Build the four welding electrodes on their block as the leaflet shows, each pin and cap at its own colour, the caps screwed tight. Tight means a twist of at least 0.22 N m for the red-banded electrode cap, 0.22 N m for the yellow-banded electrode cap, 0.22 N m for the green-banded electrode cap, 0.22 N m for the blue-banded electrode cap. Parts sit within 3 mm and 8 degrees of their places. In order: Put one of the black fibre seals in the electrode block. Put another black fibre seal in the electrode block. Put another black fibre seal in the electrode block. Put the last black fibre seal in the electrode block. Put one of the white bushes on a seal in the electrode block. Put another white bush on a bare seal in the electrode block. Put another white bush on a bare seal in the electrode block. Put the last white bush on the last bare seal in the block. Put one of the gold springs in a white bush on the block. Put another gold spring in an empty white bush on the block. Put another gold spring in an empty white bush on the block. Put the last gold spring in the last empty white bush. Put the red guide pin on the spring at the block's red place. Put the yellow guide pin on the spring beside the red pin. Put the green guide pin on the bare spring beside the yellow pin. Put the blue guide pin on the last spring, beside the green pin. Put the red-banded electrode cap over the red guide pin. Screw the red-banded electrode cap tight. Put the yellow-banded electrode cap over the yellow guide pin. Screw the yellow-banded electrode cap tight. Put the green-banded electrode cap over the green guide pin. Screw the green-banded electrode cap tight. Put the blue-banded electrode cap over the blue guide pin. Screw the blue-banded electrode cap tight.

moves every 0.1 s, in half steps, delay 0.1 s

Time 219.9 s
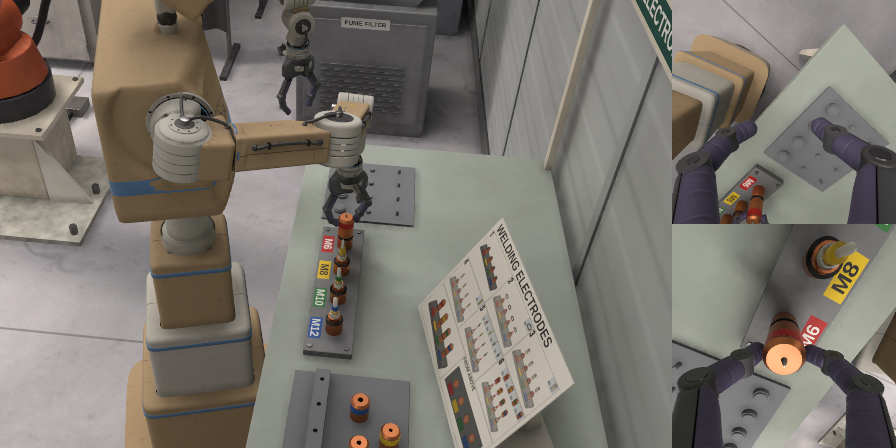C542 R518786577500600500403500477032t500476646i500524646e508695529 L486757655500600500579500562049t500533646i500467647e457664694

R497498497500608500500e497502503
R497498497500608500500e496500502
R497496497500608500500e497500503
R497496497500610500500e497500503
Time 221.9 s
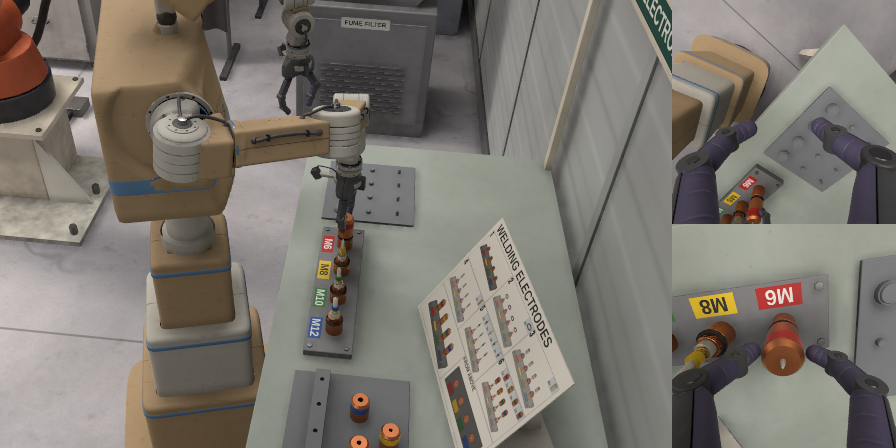C542 R517786577500600500517500598042t500470646i500528646e508692531 L486757655500600500579500562049t500533646i500467647e457664694

R498498496500388500500i500501500
R498496496500390500500
R498496496500390500500
R498496496500390500500e498496505
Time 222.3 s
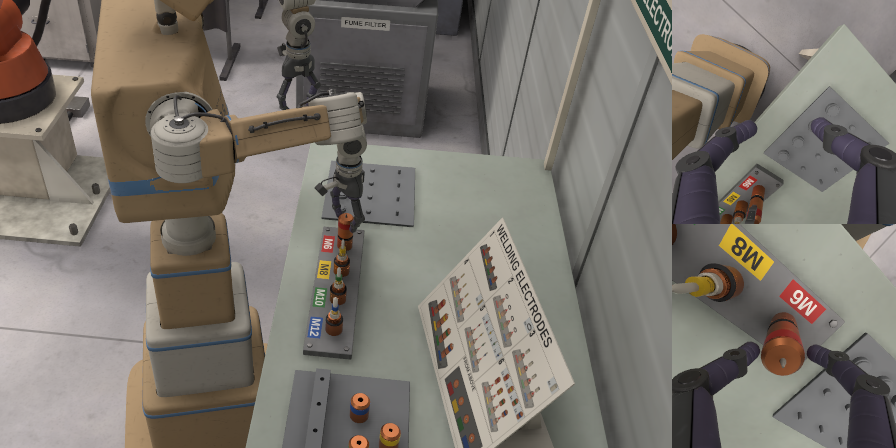C542 R518786577500600500438500578043t500469646i500529646e507686533 L486757655500600500579500562049t500533646i500467647e457664694

R497498497500392500500e498504501
R498498496500390500500e498504501
R498498496500390500500
R497498497500390500500e498500505
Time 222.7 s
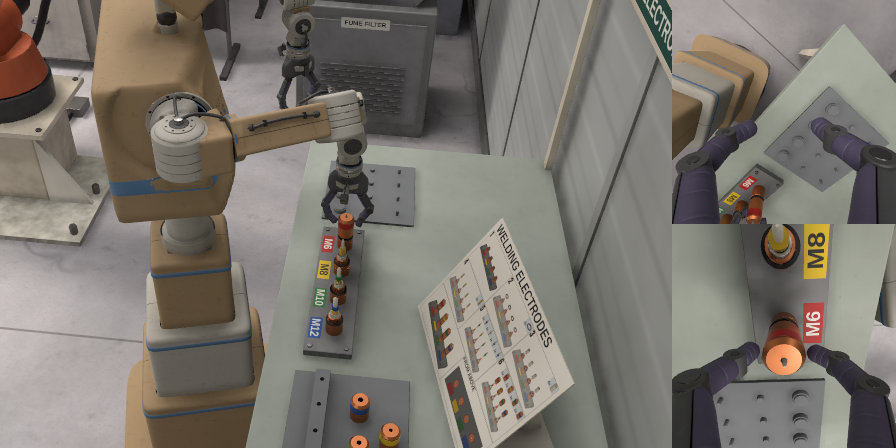C542 R518786577500600500400500507043t500469646i500529646e507685533 L486756655500600500579500562049t500533646i500467647e457664693

R497496499500388500500e498506501
R498496496500388500500e499506498
R497498497500388500500e498504501
R497498497500388500500e498502505
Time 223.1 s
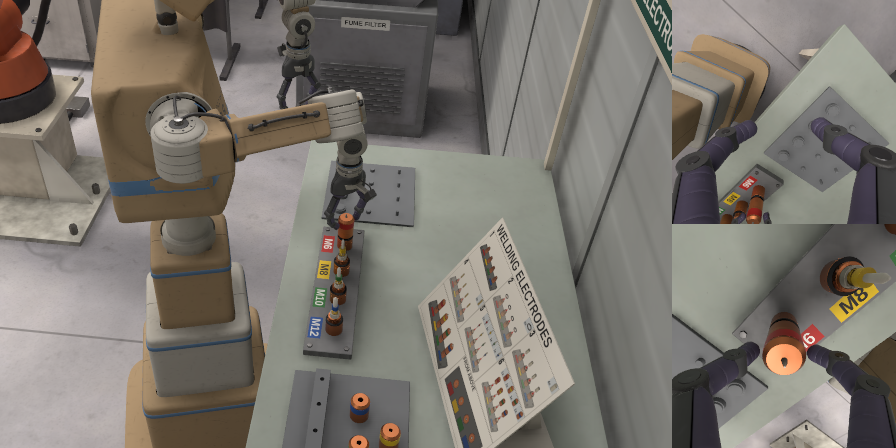C542 R518786577500600500428500430043t500469646i500529646e507685533 L486757655500600500579500562049t500533646i500467647e457664694

R498498496500390500500e498504501
R498496496500390500500e499502503
R497498497500388500500e497500503
R497498497500390500500e497500503
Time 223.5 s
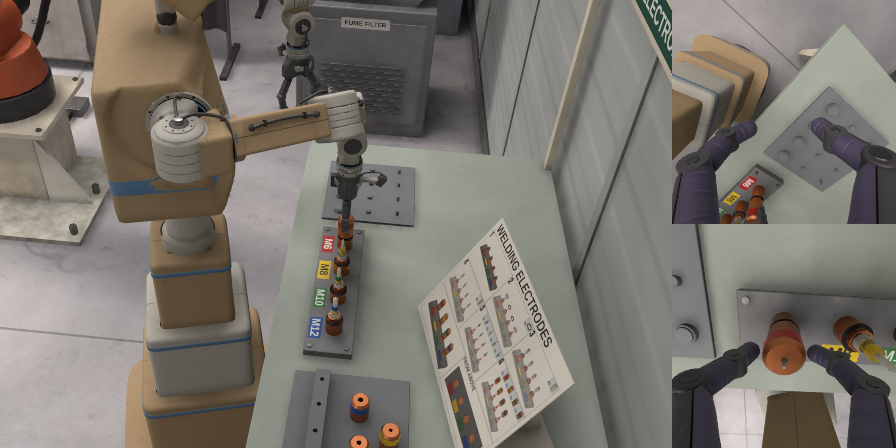C542 R518786577500600500503500400043t500469646i500529646e507685533 L486756655500600500579500562049t500533646i500467647e457664694

R497498497500390500500e498504501
R499496498500390500500e497500503
R499496498501388502500t500505500i500496500e498500505
R498496496501388502500
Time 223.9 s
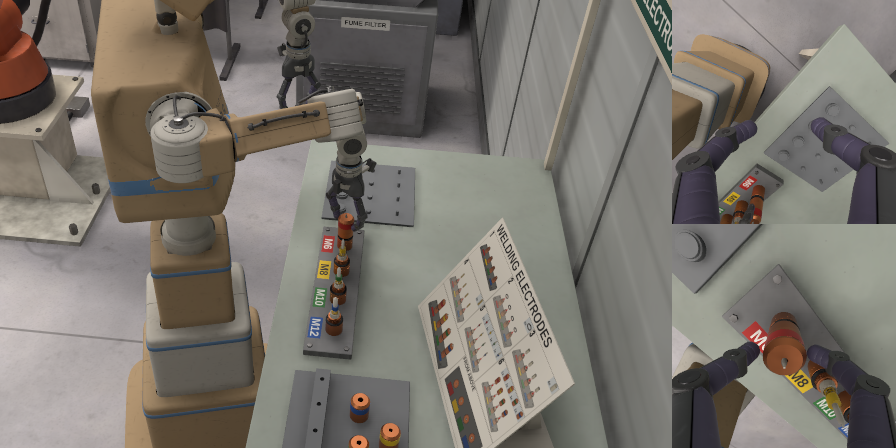C542 R518786577500600500569500427043t500469646i500529646e507685533 L486757655500600500579500562049t500533646i500467647e457664694

R498498496500396500500
R498498496500434500500t500501500i500500501
Rt500507498i500490498
Rt500516495i500476492
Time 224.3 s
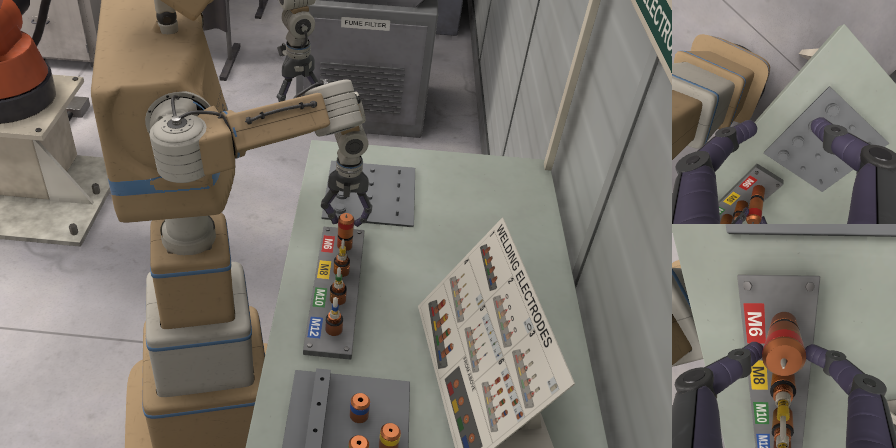C542 R518786577500600499599500490037t500474646i500527646e506682535 L486757655500600500579500562049t500533646i500467647e457664694

R498496496502500499500t500523491i500466485
Rt500520493i500471488
R497496497i500473489
Rt500517495i500477492
Rt500515496i500479493
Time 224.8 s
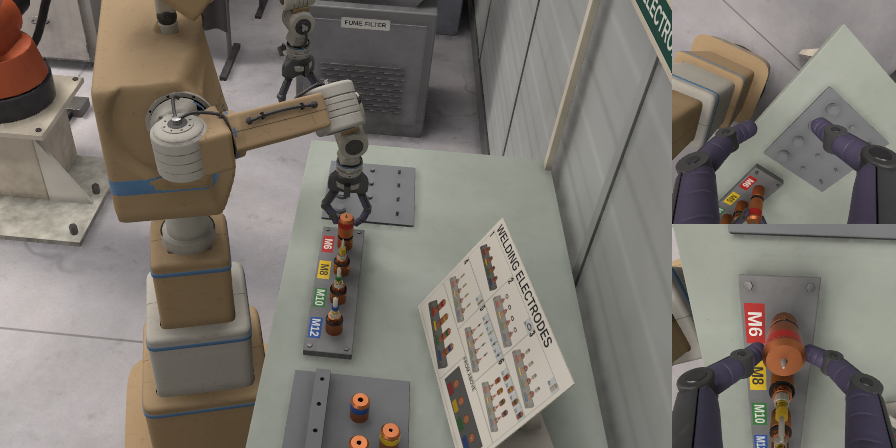C542 R518786577500600500600500490031t500476645i500524646e506682534 L486757655500600500579500562049t500533646i500467647e457664694

R497496499500526500500t500513496i500482494
R499496498500570500500t500511497i500483495
R498496496500600500500t500509497i500485496
R498498496500610500500t500508497i500487496
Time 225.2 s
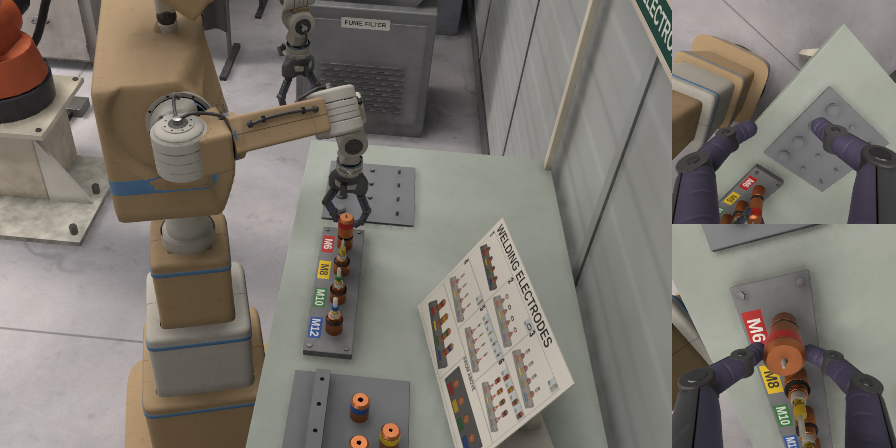C542 R518786577500600500590500457032t500476646i500524646e507683534 L486756655500600500579500562049t500533646i500467647e457664694

R497498497500610500500t500508498i500488497
R497496497499612498500t500507498i500490497
R497498497499610498500i500489497
R497498497500612500500
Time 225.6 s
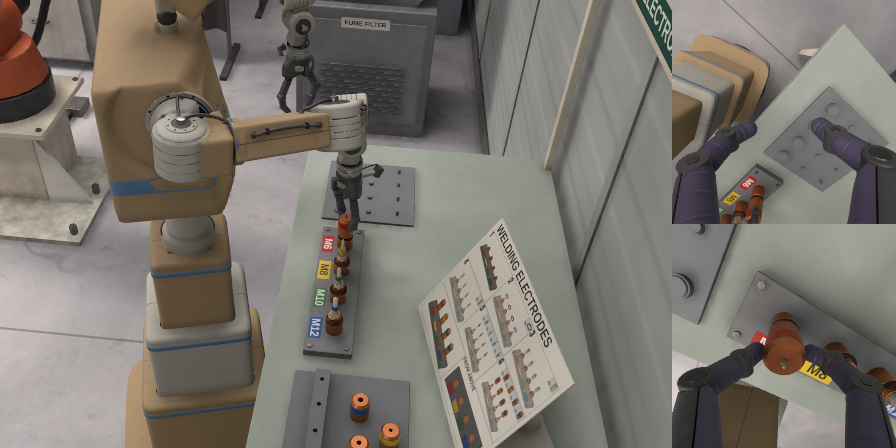C542 R518786577500600500529500404033t500475646i500525647e508689531 L486757655500600500579500562049t500533646i500467647e457664694

R497498497500610500500
R497498497500610500500
R497498497500610500500
R497498497500610500500e497506499
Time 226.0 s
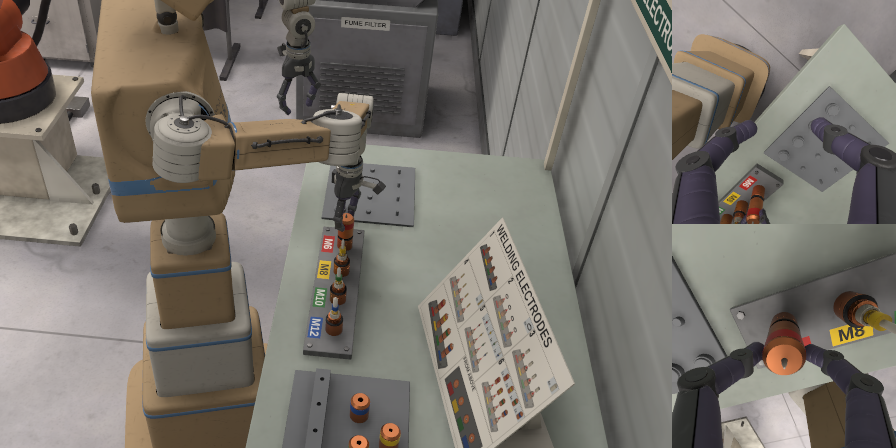C542 R518786577500600500449500414033t500475646i500525647e507694530 L486757655500600500579500562049t500533646i500467647e457664694

R497498497499612498500
R497496497499612498500e497498503
R497496497500612500500e498496505
R497498497500610500500e497500503
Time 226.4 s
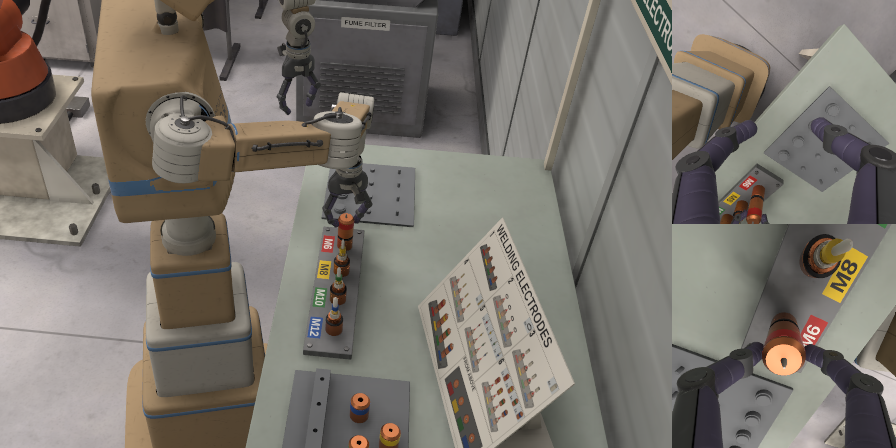C542 R518786577500600500402500480033t500475646i500524647e507696529 L486756655500600500579500562049t500533646i500467647e457664694

R497498497502612499500e500500504
R497496499502610499500e499498503
R497496499500612500500e496496506
R497498497500610500500t500509498i500489497
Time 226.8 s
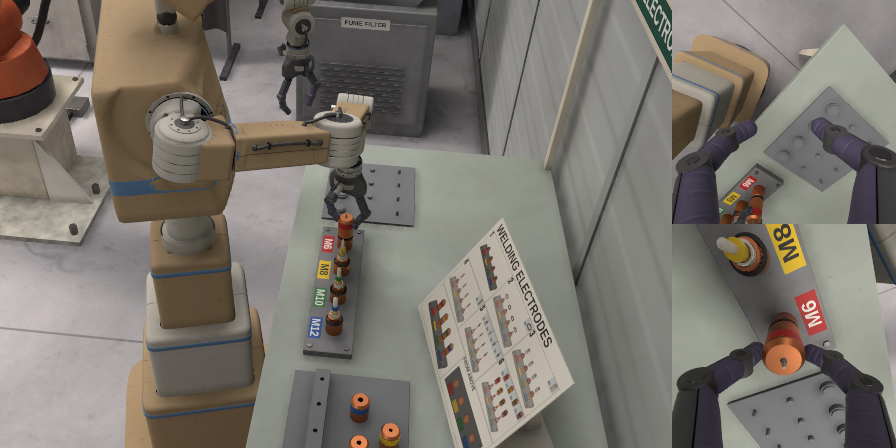C542 R518786577500600500420500560033t500475646i500524646e507695529 L486756655500600500579500562049t500533646i500467647e457664694

R497498497500610500500e497502503
R498496496500612500500e498496505
R497496497502610499500e501496502
R497498497502612499500e500500500
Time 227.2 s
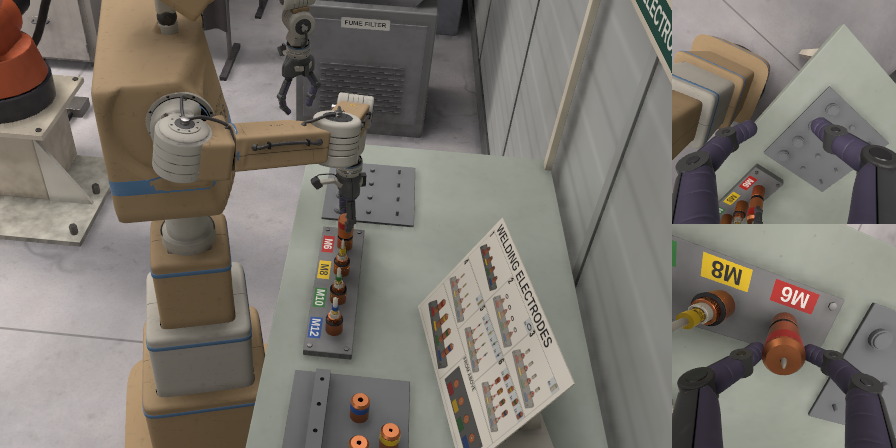C542 R518786577500600499490501599033t500475646i500524646e507696530 L486757655500600500579500562049t500533646i500467647e457664694

R497498497500614500500t500507498i500491498e496502502
R497498499500610500500i500492498e495502504
R497498499502610499500t500506498e499500503
R497498497502610499500i500493498
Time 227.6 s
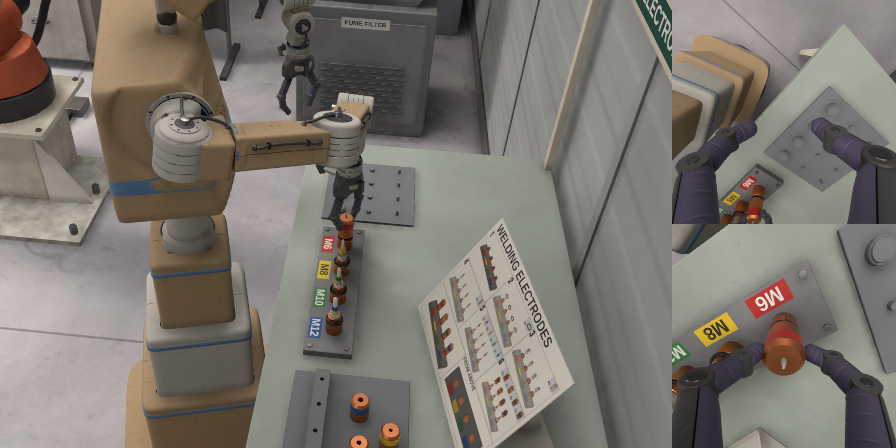C542 R518787577500600499568500573033t500475646i500524647e507696530 L486756655500600500579500562049t500533646i500467647e457664694

R498498496500560500500t500503499i500496499
R499498498500474500500t500500501i500499500
R497496499500410500500t500498500i500502500
R498496496500392500500t500496500i500504500
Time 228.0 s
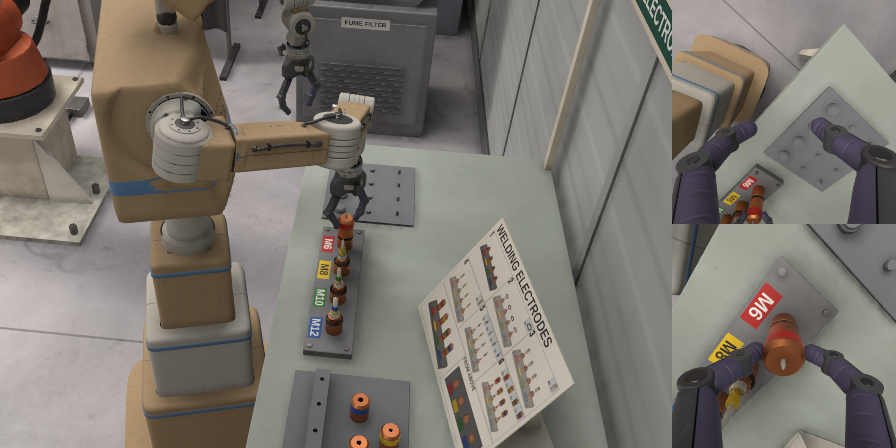C542 R518787577500600500578500562034t500474647i500525647e507696530 L486757655500600500579500562049t500533646i500467647e457664694

R498498496500388500500t500496500i500505500e499472509
R498498494500390500500t500497500
R498496496500388500500
R498496496500390500500
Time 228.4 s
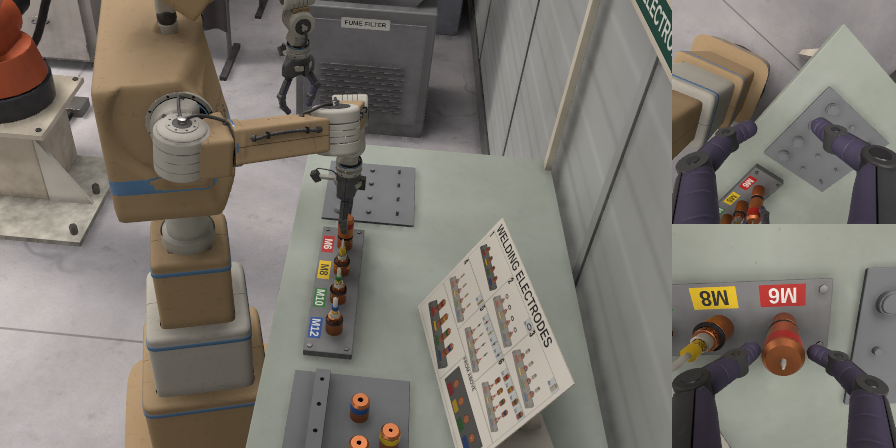C542 R518787577500600500506500600043t500470646i500530647e507691531 L486757655500600500579500562049t500533646i500467647e457664694

R498496496500390500500
R497498497500388500500
R498498496500390500500e496488506
R498496496500390500500e500498504
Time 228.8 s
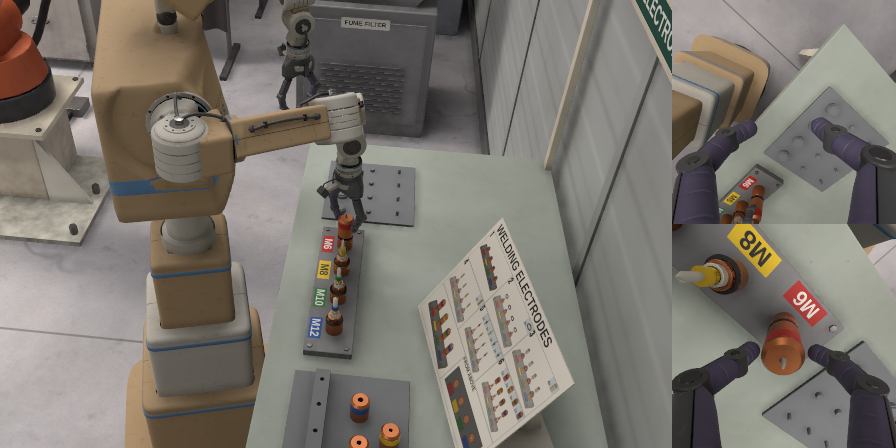C542 R518787577500600500430500572044t500469646i500530647e507686533 L486757655500600500579500562049t500533646i500467647e457664694

R498496496500390500500
R497498497500390500500e497498503
R497498497500390500500e500510500
R498498496500388500500e501510502
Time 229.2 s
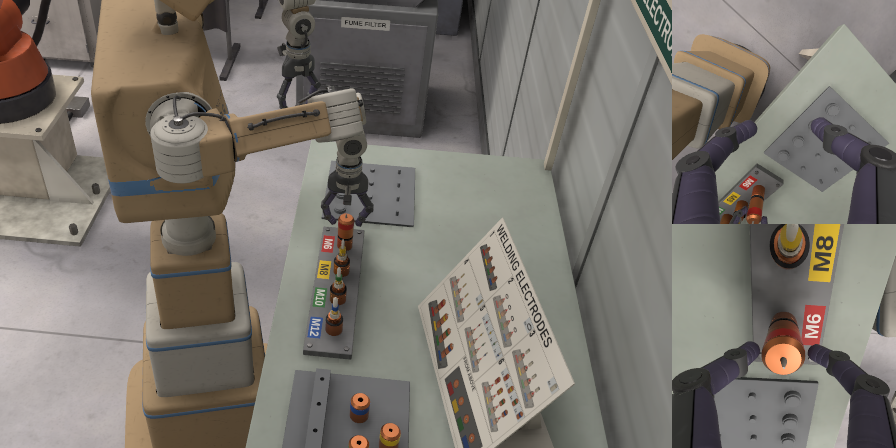C542 R518787577500600500400500497044t500469646i500530647e507685533 L486756655500600500579500562049t500533646i500467647e457664694

R498498496500388500500
R498496496500390500500e498498505
R497496499500388500500e497504503
R498498496500390500500e499508503
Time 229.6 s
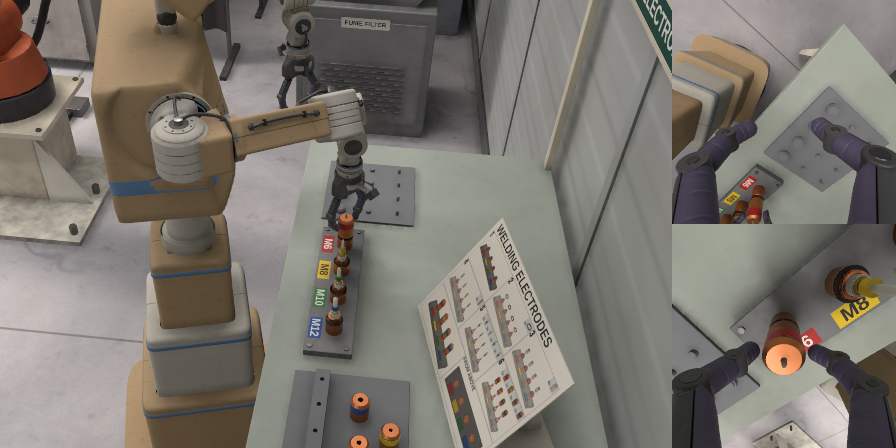C542 R518786577500600500435500424044t500469646i500530647e507685533 L486756655500600500579500562049t500533646i500467647e457664694

R497498497500388500500e497502503
R497498497500388500500e497502503
R497496499500390500500e497504503
R497496497500392500500e498504501
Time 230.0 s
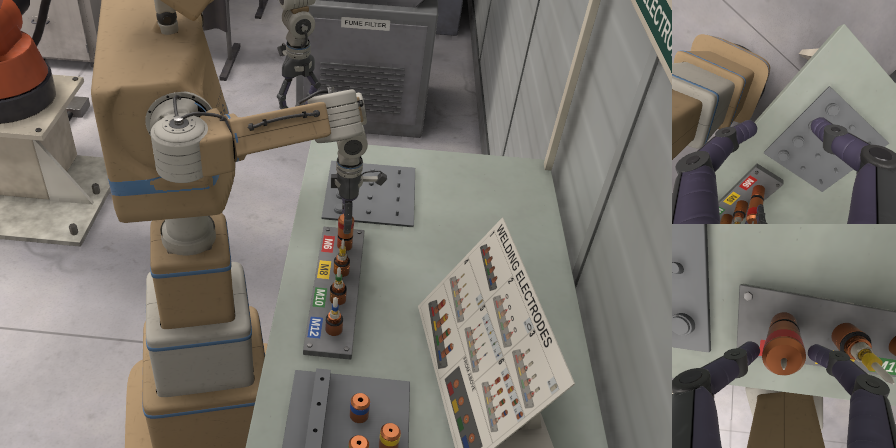C542 R518787577500600500513500401044t500469646i500530647e507685533 L486757655500600500579500562049t500533646i500467647e457664694

R497498497500388500500e498504501
R498498496500386500500e497504499
R498498496500390500500t500506500i500495500
R498496496500390500500
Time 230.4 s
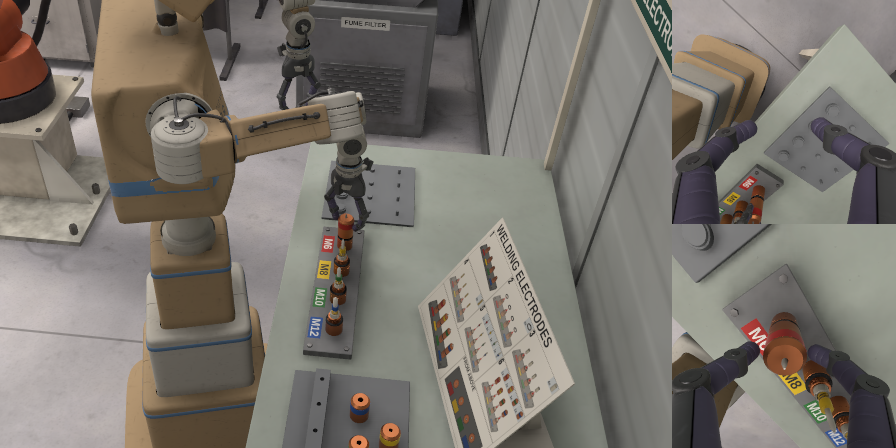C542 R518786577500600500583500444044t500469646i500530647e507686533 L486756655500600500579500562049t500533646i500467647e457664694

R497498497501416502500i500495500
R498496496501458502500t500504499i500495499
Rt500509497i500487496
Rt500514495i500480493
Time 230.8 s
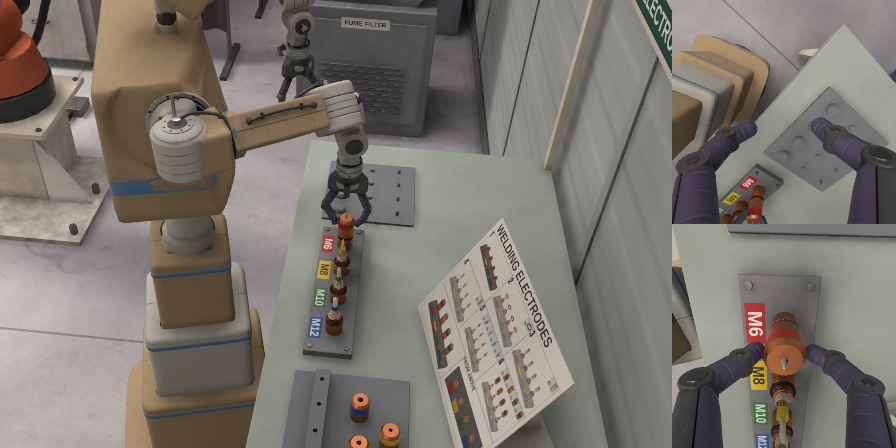C542 R518787577499600500599500490035t500475646i500526647e506682535 L486757655500600500579500562049t500533646i500467647e457664694

Rt500512496i500482494
R497496499502526499500i500483495
R497496499501570497500
R499496498500600500500
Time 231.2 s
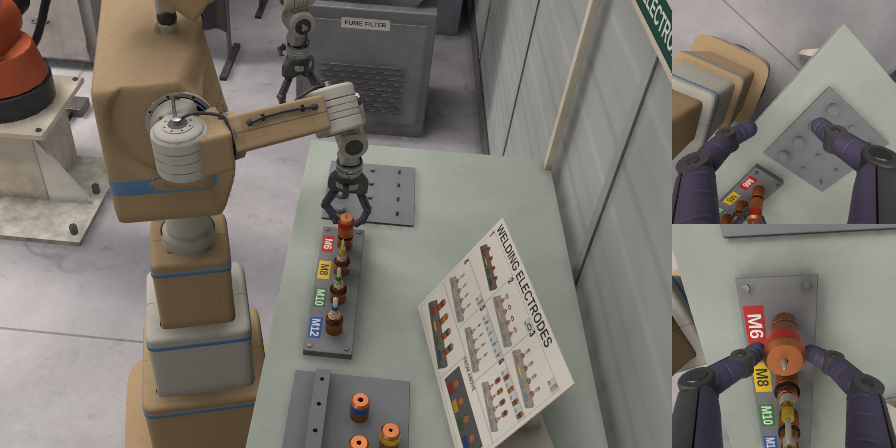C542 R518787577500600500597500476033t500476646i500525646e506683534 L486757655500600500579500562049t500533646i500467647e457664694

R499496498500610500500i500484495
R497496499500610500500
R498496496500614500500
R498496496500610500500t500510497i500485495
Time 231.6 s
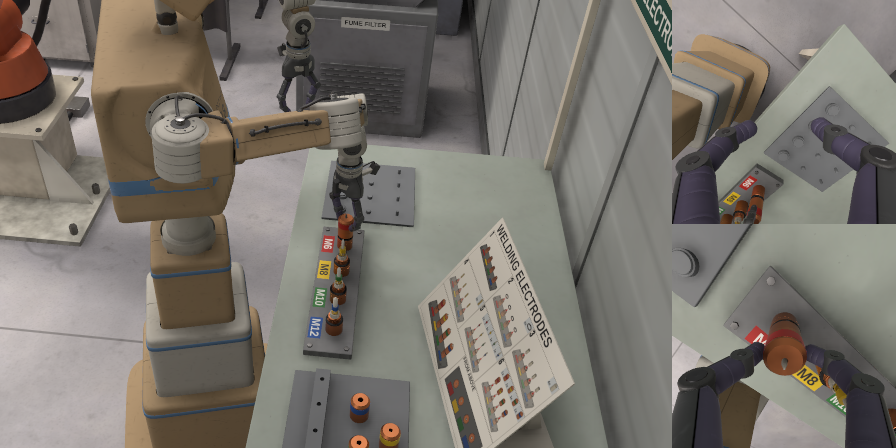C542 R518787577499600500548500412032t500476646i500525646e507688532 L486757655500600500579500562049t500533646i500467647e457664694

R497496497499610498500i500485496
R497496497499610498500
R498496496500614500500
R498498496500612500500
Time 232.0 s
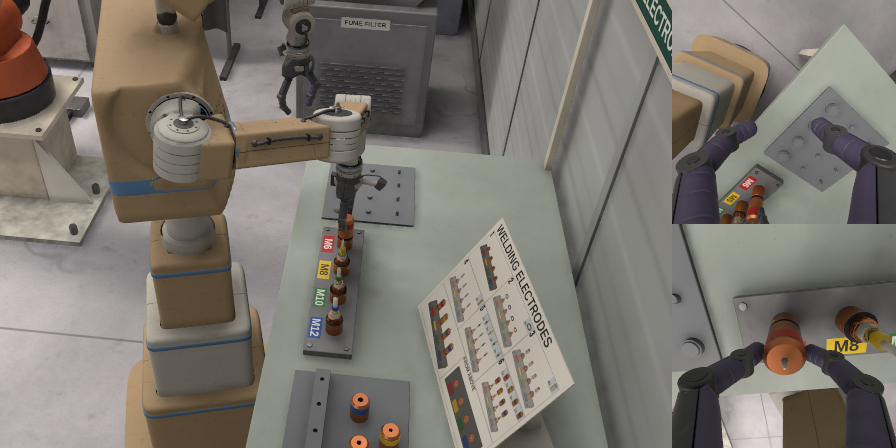C542 R518787577500600500468500405033t500476646i500525646e508694530 L486757655500600500579500562049t500533646i500467647e457664694

R497498497500610500500e497506503
R497496497500610500500t500509498i500487496
R497496497500610500500e498500505
R497498497500612500500t500508498e498496505
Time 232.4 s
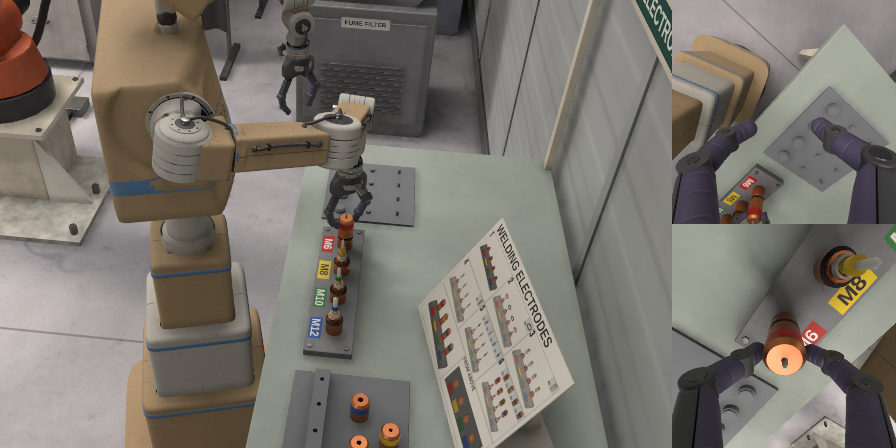C542 R518787577500600500413500451033t500476646i500525647e507696529 L486757655500600500579500562049t500533646i500467647e457664694

R497496497499612498500i500488497e497496503
R497496497500612500500i500489497e498500505
R497498497500612500500t500507498i500490497e496502502
R497498497500614500500e497502503
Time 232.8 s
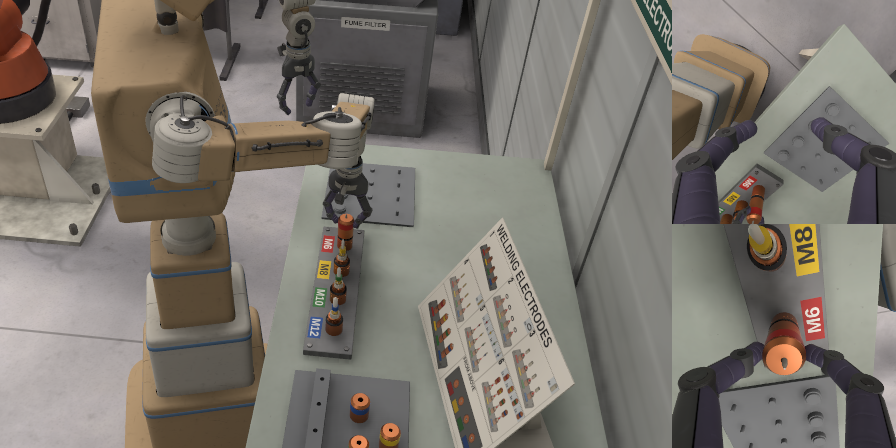C542 R518787577500600500405500531033t500475646i500525646e507696530 L486757655500600500579500562049t500533646i500467647e457664694

R497496497500610500500i500491498e498500505
R497496497500610500500e498496505
R497498497502612499500t500508498i500490498
R497498497502612499500i500490497e500504504
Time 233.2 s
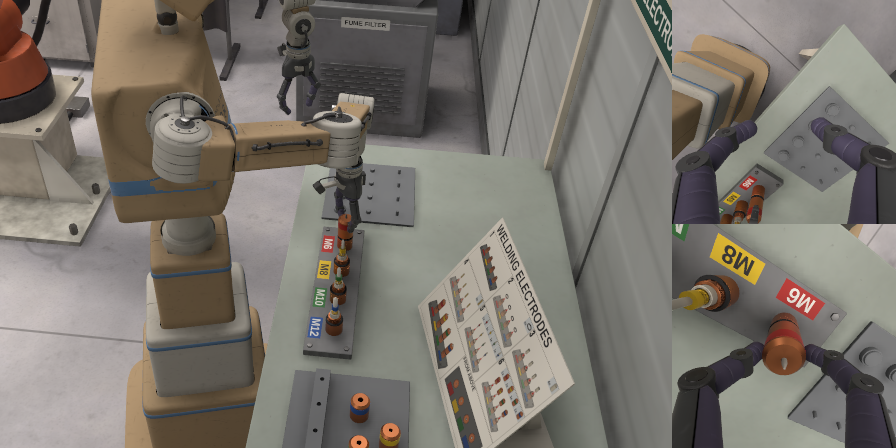C542 R518787577500600499460500592033t500475646i500525647e507696530 L486756655500600500579500562049t500533646i500467647e457664694

R497498497500612500500e497496503
R497496499500610500500e497494503
R497496499500612500500t500507498i500491498e496502502
R497498497502614499500e500502500
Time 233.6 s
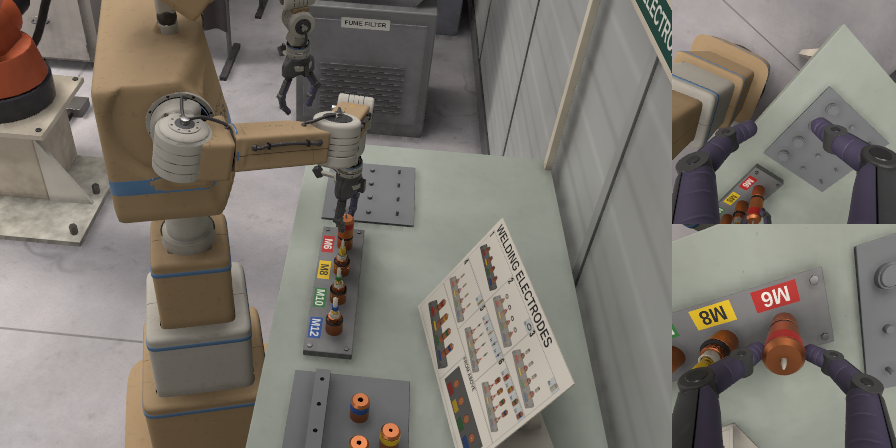C542 R518787577500600500540500592033t500475646i500525646e507696530 L486757655500600500579500562049t500533646i500467647e457664694

R497498497502610499500
R497496499500562500500t500503499i500496499
R497498499500474500500t500499500i500499500
R497498499500412500500t500497500i500502500e499478509
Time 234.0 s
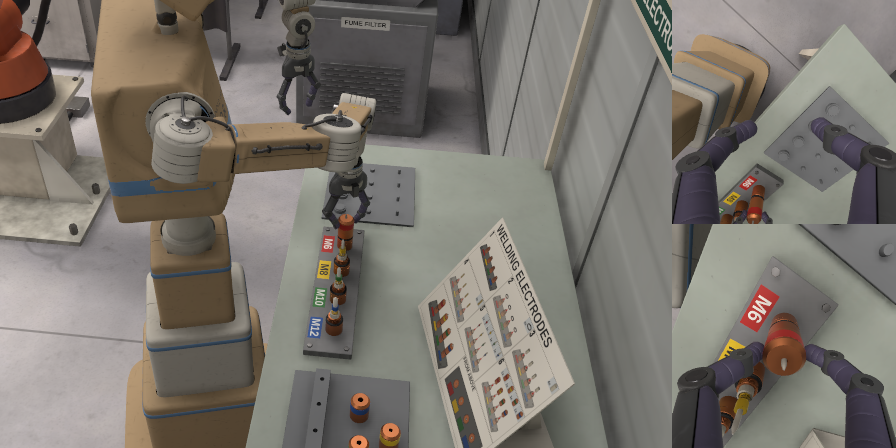C542 R518787577500600500588500547034t500475646i500525647e507697530 L486757655500600500579500562049t500533646i500467647e457664694

R498496496500390500500t500496500i500504500
R500496496500390500500t500496500i500505500
R499498494500388500500t500497500i500503500
R498498494500390500500
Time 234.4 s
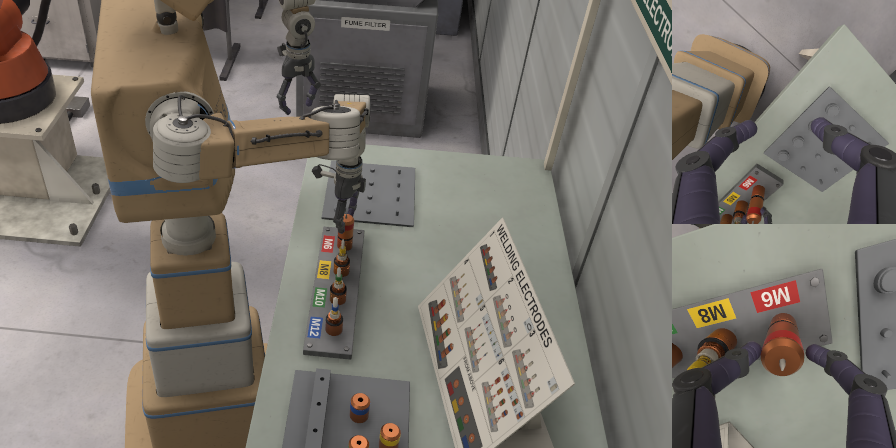C542 R518787577500600500527500596042t500470646i500529647e507693531 L486757655500600500579500562049t500533646i500467647e457664694

R497496497500390500500e497472512
R497496499500388500500
R498496496500390500500
R498496496500388500500e498492505
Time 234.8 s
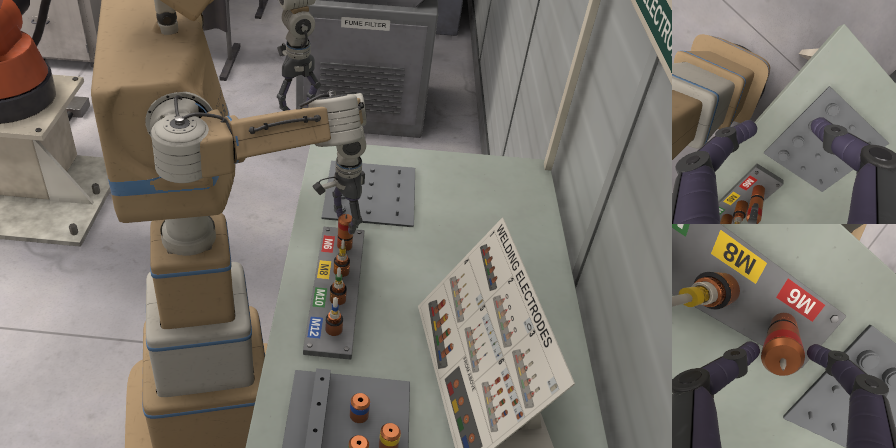C542 R517787577500600500456500590044t500469646i500529647e507687533 L486757655500600500579500562049t500533646i500467647e457664694

R498498496500390500500
R498498496500390500500e499502503
R497496499500388500500e499510498
R497498497500388500500
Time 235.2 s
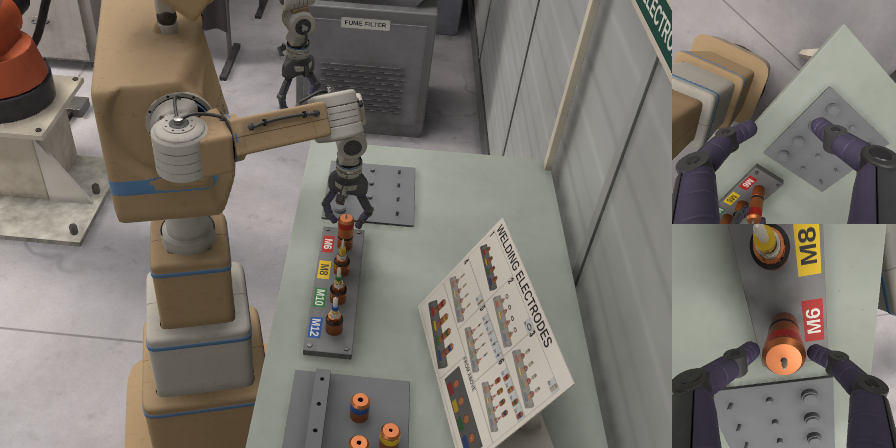C542 R518787577500600500402500518044t500469646i500529647e507685533 L486757655500600500579500562049t500533646i500467647e457664693

R498498496500388500500e498498505
R497496497500388500500e499502503
R497498497500388500500e499506503
R497498497500388500500e499506503
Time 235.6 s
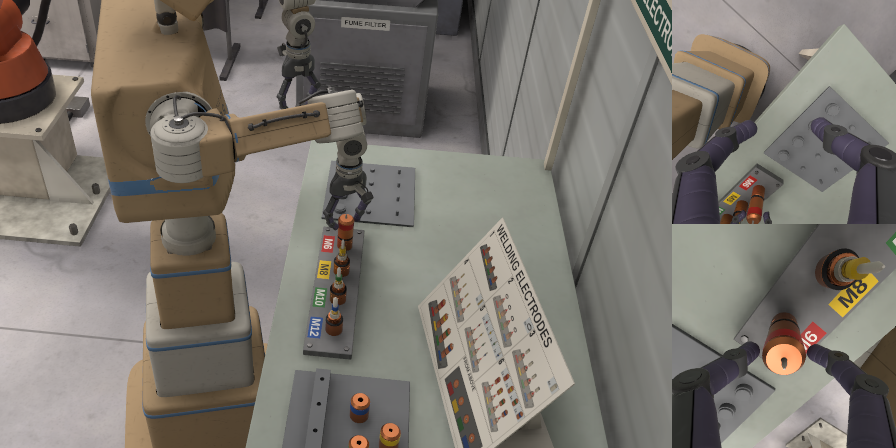C542 R517787577500600500421500439044t500469646i500529647e507685533 L486757655500600500579500562049t500533646i500467647e457664694

R498498496500390500500e498500505
R498498496500390500500e498504501
R497496499500390500500e498504505
R497496497500388500500e499504503
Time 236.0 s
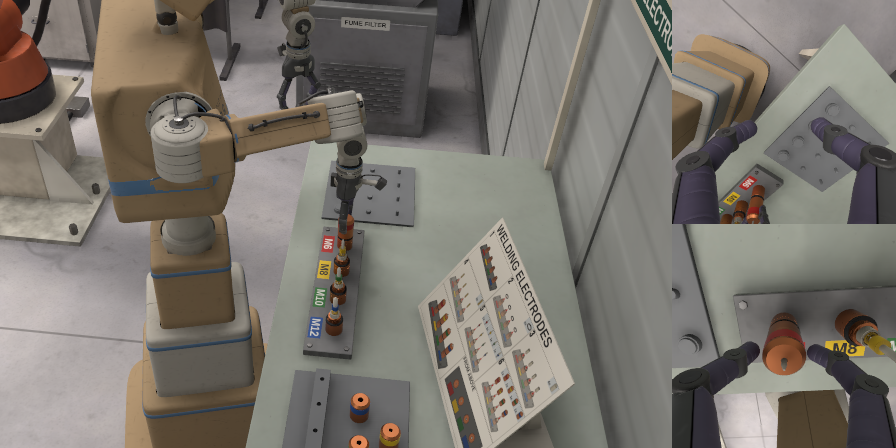C542 R518787577500600500492500400044t500469646i500529647e507686533 L486757655500600500579500562049t500533646i500467647e457664694

R498496496500388500500e497498503
R498498496500390500500e498500505
R499498498500388500500e497504503
R497498497500390500500t500505500i500495500
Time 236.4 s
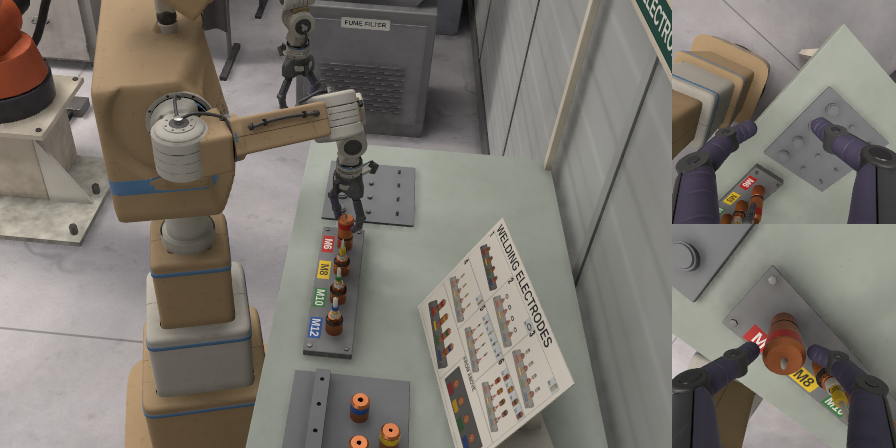C542 R518787577500600500569500428044t500469646i500529647e507685533 L486757655500600500579500562049t500533646i500467647e457664694

R497496497500390500500
R498496496500414500500t500505500i500495500
R498498496501460502500t500503499i500495499
Rt500508497i500487496
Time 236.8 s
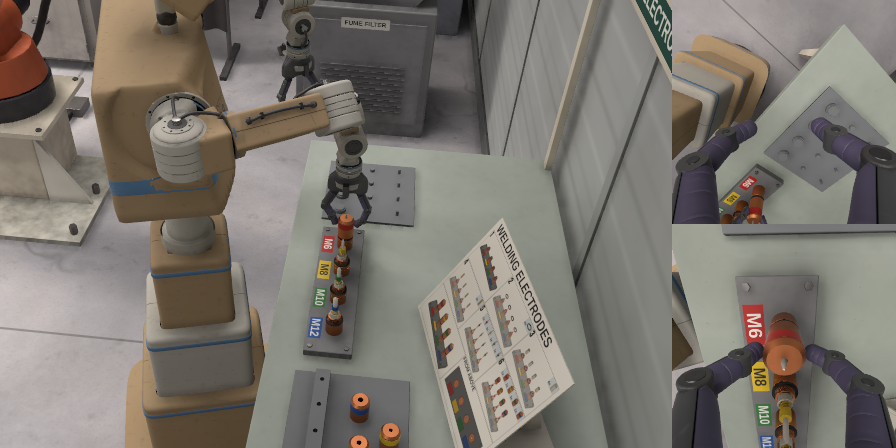C542 R518787577500600499599500485036t500474646i500526647e506682535 L486757655500600500579500562049t500533646i500467647e457664694

Rt500513496i500480493
hold
R497496497500526500500t500513496i500479493
R497496497500570500500
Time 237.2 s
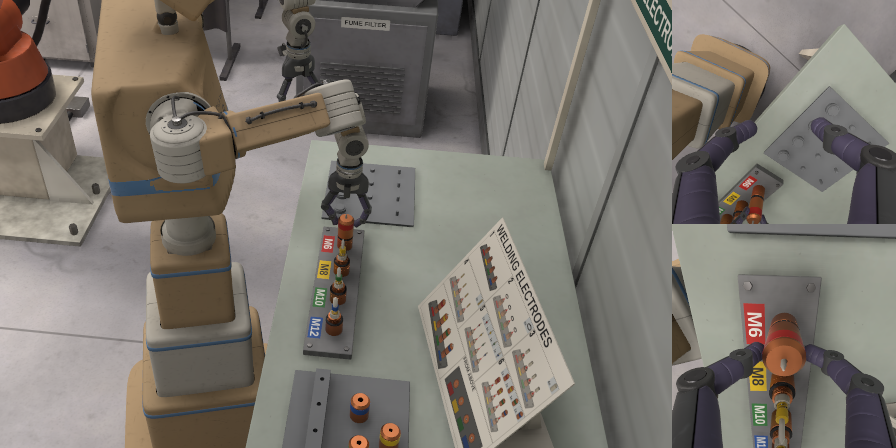C542 R518787577499600500599500490033t500475646i500525646e506682535 L486757655500600500579500562049t500533646i500467647e457664694

R497496497502600499500i500480493
R497496497501610497500i500481494
R497496497500612500500
R497496497500610500500t500511496
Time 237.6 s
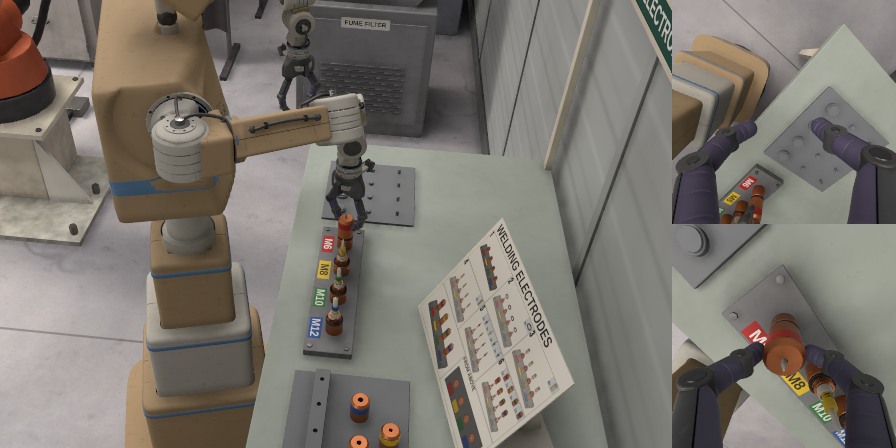C542 R518787577500600500565500424033t500476646i500525646e507686532 L486757655500600500579500562049t500533646i500467647e457664694

R497496497500610500500
R497496497500610500500
R497496497500612500500
R497496499500612500500
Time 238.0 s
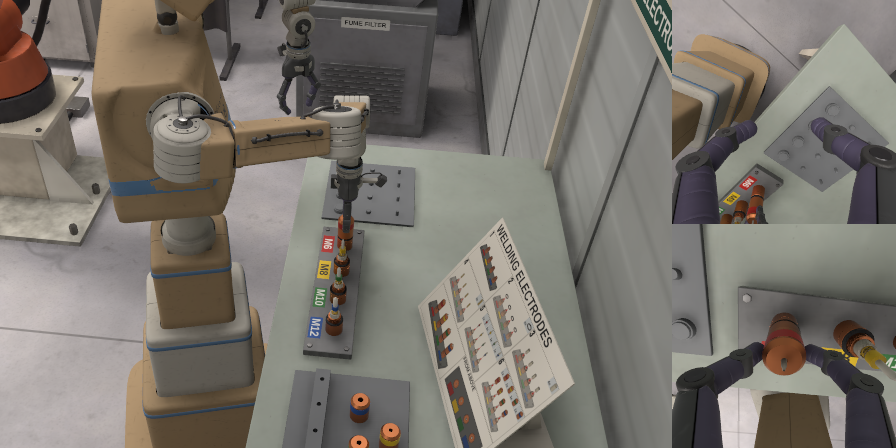C542 R518787577500600500488500401033t500475645i500524646e508692530 L486757655500600500579500562049t500533646i500467647e457664694

R497496499500610500500
R497496499500612500500e496512500
R497496497499612498500e497502503
R497496497499612498500e498496505
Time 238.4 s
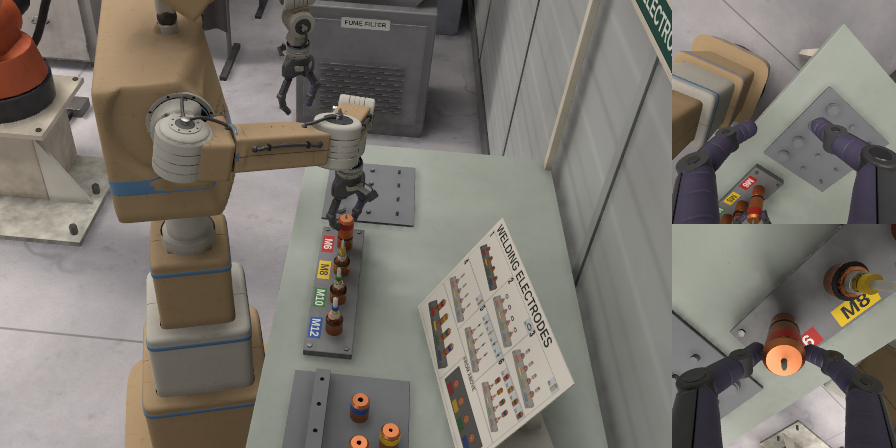C542 R518787577500600500425500434033t500475645i500524646e507696529 L486756655500600500579500562049t500533646i500467647e457664694

R497496499500612500500
R497496499502612499500e498502501
R497496497502608499500e501494502
R498496496500610500500e498494505
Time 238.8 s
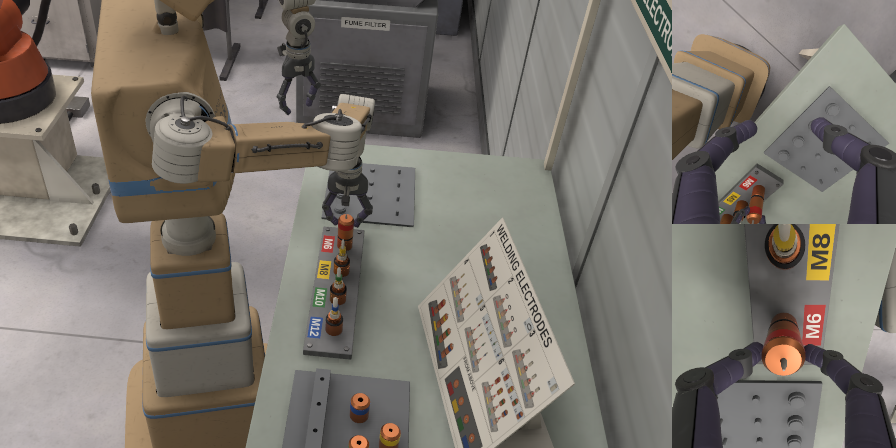C542 R518787577500600500401500512033t500475645i500524646e507697529 L486756655500600500579500562049t500533646i500467647e457664694

R499496498500610500500e496500506
R497496499500612500500e497502508
R497496497500610500500e498500505
R498496496500610500500e498500505
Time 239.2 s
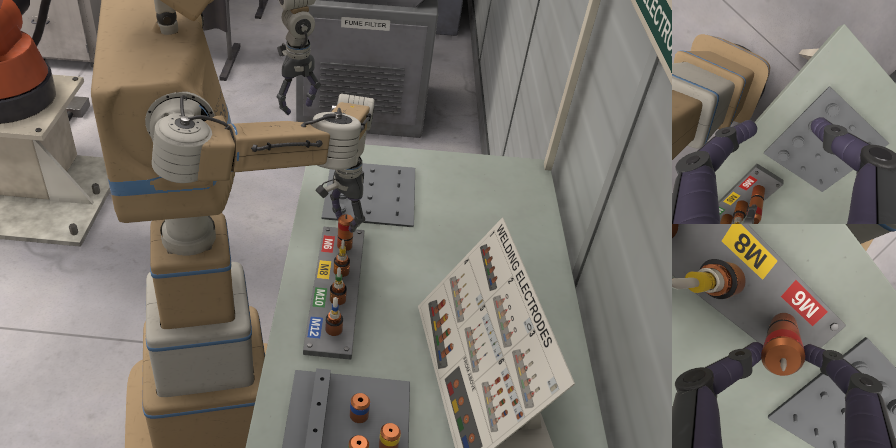C542 R518787577500600500452500588033t500474645i500524646e507696530 L486757655500600500579500562049t500533646i500467647e457664694

R498496496502610499500e501498502
R497496497502612499500
R497496497500610500500e497502503
R498496496500608500500e499494507
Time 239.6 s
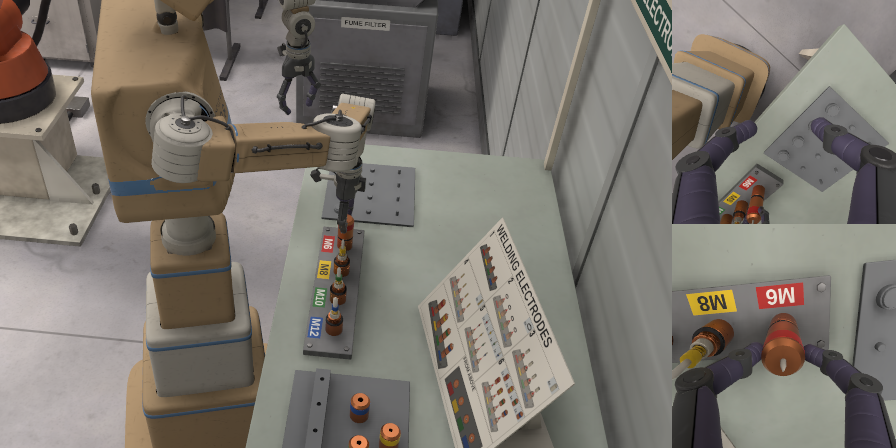C542 R518787577500600500532500595033t500475645i500524646e507697529 L486757655500600500579500562049t500533646i500467647e457664694

R498496496500612500500
R497496497500612500500
R497496497500562500500t500506499i500491498
R497496497502474499500t500499500i500499500e503482507
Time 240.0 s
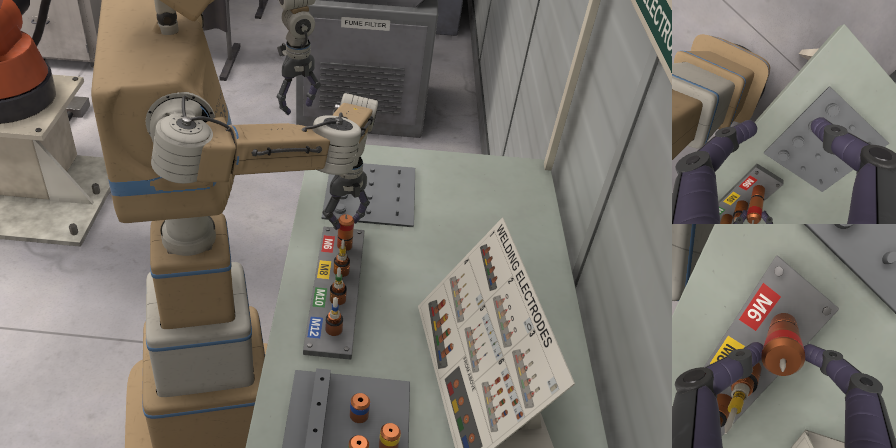C542 R518787577500600500587501550033t500475645i500524646e507699530 L486757655500600500579500562049t500533646i500467647e457664694

R497496497502410499500t500498500i500502500
R498498496500390500500t500496500i500504500e500468511
R497498497500388500500
R498496496500390500500
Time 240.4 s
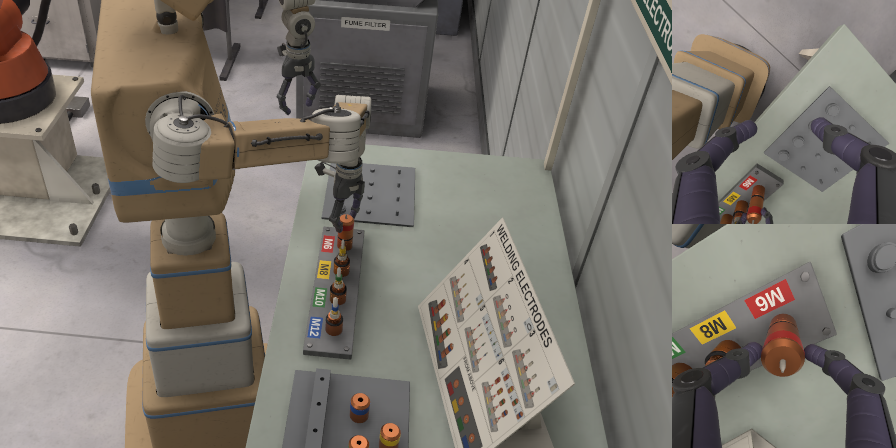C542 R518787577500600500546500589038t500472646i500526647e507694530 L486756655500600500579500562049t500533646i500467647e457664694

R498496496500390500500i500503500
R498496496500390500500
R498498496500388500500
R498498496500390500500
